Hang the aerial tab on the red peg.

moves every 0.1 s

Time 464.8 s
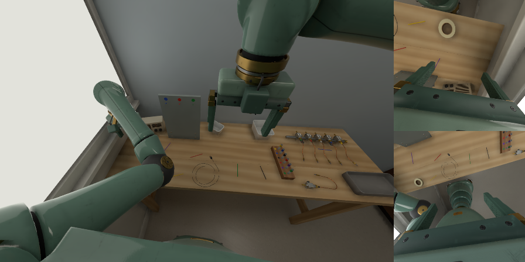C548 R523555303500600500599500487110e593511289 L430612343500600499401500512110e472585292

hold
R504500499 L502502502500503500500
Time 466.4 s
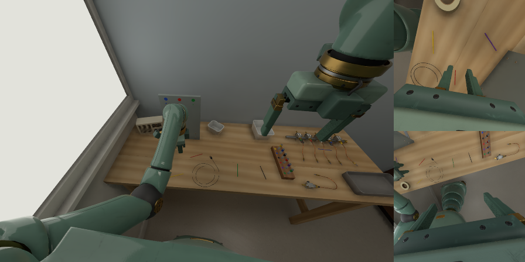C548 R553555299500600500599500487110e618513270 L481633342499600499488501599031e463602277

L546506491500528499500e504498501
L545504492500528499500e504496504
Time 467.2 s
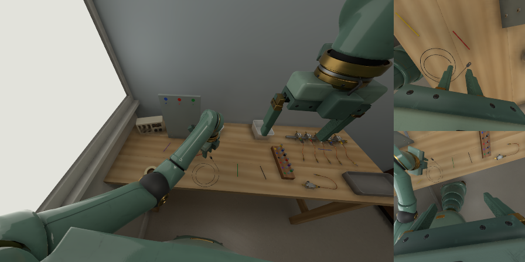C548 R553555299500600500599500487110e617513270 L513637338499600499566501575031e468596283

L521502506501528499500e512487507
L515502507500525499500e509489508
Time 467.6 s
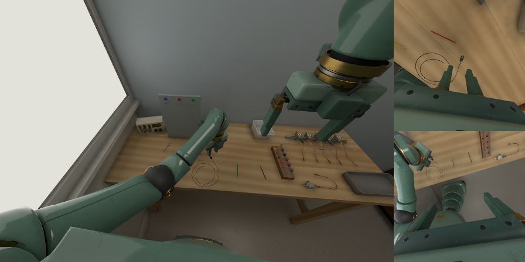C548 R553555299500600500599500487110e617513270 L519639341500600499587501549031e472591286

L502501505501509499500
L501500503501506500500
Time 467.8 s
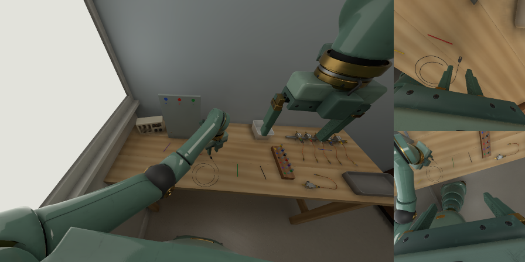C548 R553555299500600500599500487110e617513270 L519639342500600500590500544031e473590287

hold
L500499500
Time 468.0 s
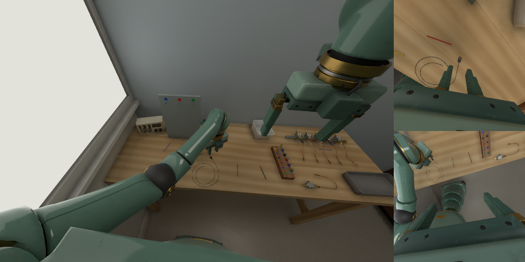C548 R553555299500600500599500487110e617513270 L519639342500600500591500542031e473590287

hold
hold
hold
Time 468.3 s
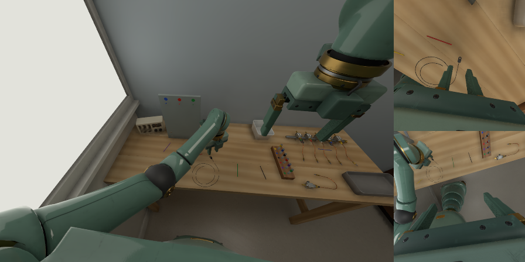C548 R553555299500600500599500487110e617513270 L519639342500600500590500543031e473590287

L499507500
L499516501
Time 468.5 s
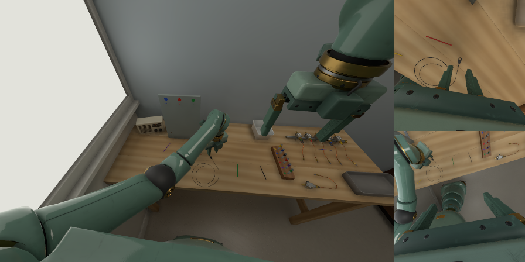C548 R553555299500600500599500487110e617513270 L519641342500600500590500543031e473590286

L499523501
L499526501e501499500
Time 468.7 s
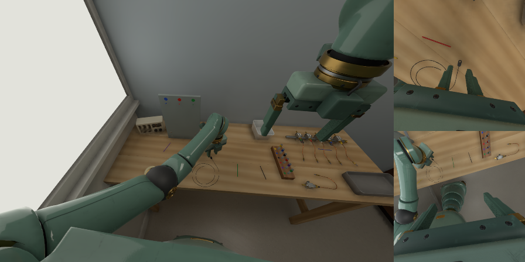C548 R553555299500600500599500487110e617513270 L519647343500600500590500543031e474590286

L499523501500500500500e499499502
L498518501e499499502
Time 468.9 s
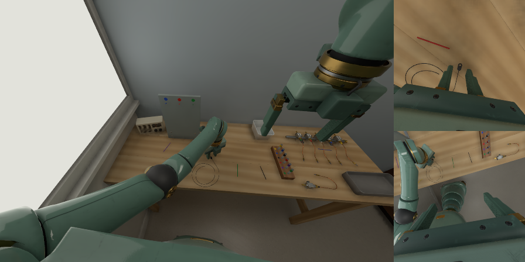C548 R553555299500600500599500487110e617513270 L518651343500600500590501543031e474589286

L499512500500500499500
L500507500
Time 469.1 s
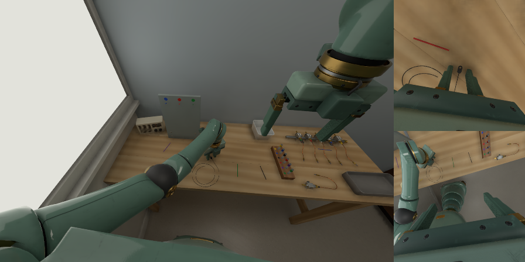C548 R553555299500600500599500487110e617513270 L518654343500600499591500542031e474589286

L500505500
L500503500
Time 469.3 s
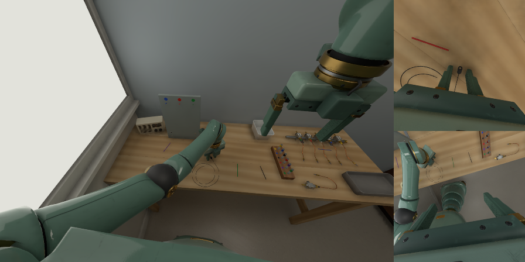C548 R553555299500600500599500487110e617513271 L518654343500600499590500543031e474589287

L499503500
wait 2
L499502500
L499501500500500500469
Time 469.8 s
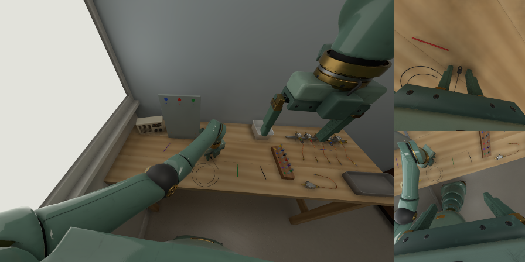C548 R553555299500600500599500487110e617513271 L518654343500600499590500543031e475589287

L499500500
hold
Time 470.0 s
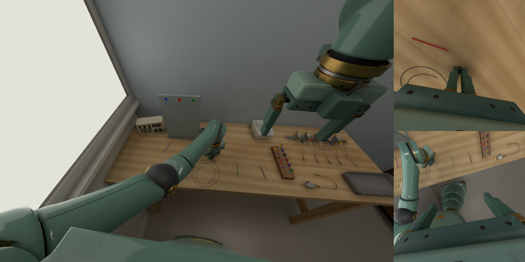C548 R553555299500600500599500487110e617513270 L518654343500600499591500543010e474589287

hold
hold
L500496500
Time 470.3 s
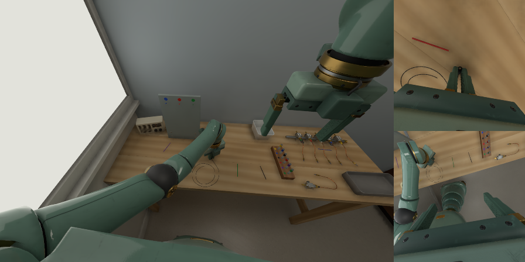C548 R553555299500600500599500487110e617513270 L518654343500600500590500543009e474589287

L500492500
L500485499
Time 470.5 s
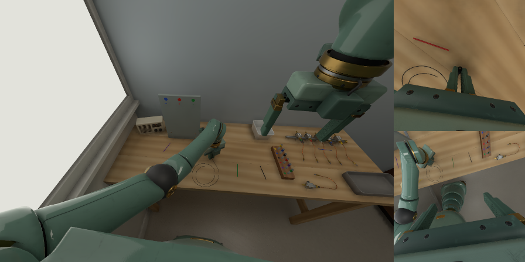C548 R553555299500600500599500487110e617513270 L518653343500600500591500543009e474589286

L500480499
L500481500
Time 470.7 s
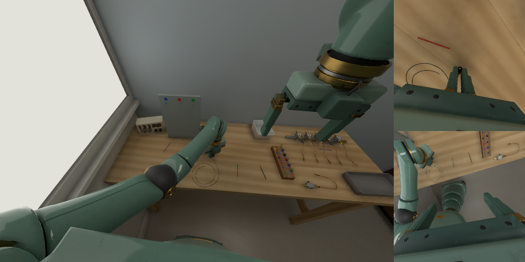C548 R553555299500600500599500487110e617513270 L518649343500600500590500543009e473590286

L500485500
L500491500
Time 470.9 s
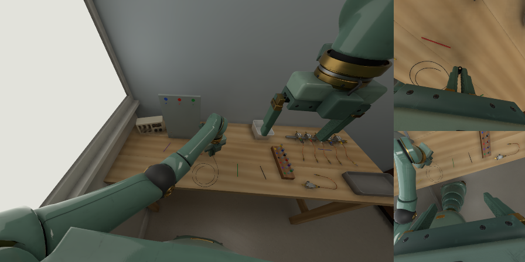C548 R553555299500600500599500487110e617513270 L518645343500600500590500543009e473590287

hold
hold
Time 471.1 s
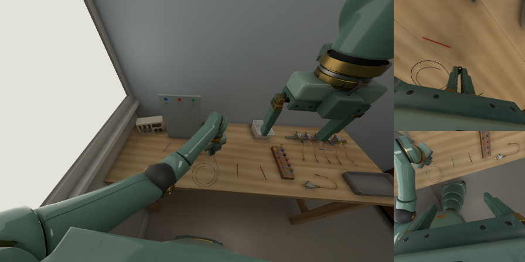C548 R553555299500600500599500487110e617513270 L518645343500600499590500543009e473590287

hold
L499489497505502501500
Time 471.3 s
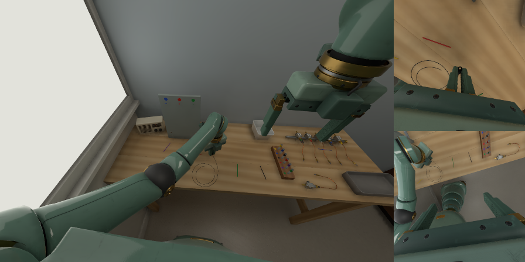C548 R553555299500600500599500487110e617513270 L518644343500600500591500542009e473590287

L497477495510503502500e484514494
L491464494515505503500e474516497
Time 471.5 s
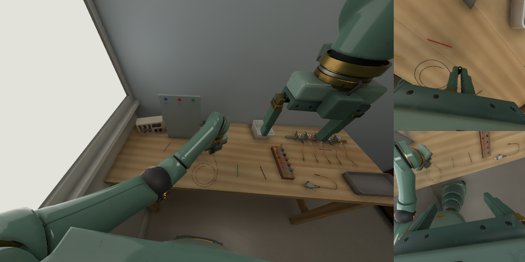C548 R553555299500600500599500487110e617513270 L517638342498599510592497540009e469593286

L486453493520507504500e467514501
L481452494522507505500e463510506
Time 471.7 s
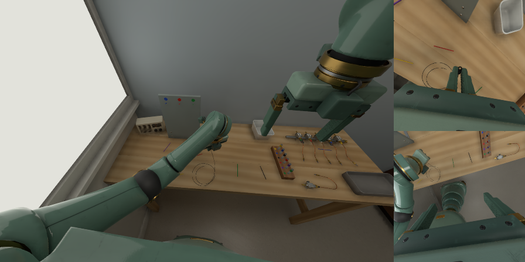C548 R553555299500600500599500487110e617513270 L514627341497596527594494534009e462596285

L476455497522507505500e461503511
L471458500523507505500
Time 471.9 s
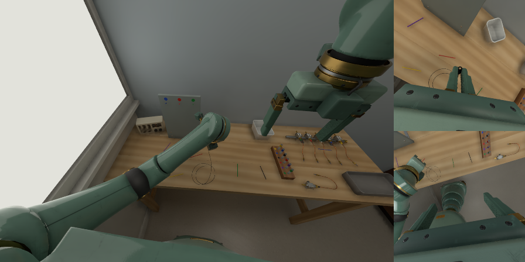C548 R553555299500600500599500487110e617513270 L508617341496590543596491528009e454598287

L469460503523507505500
L467464506523507505500
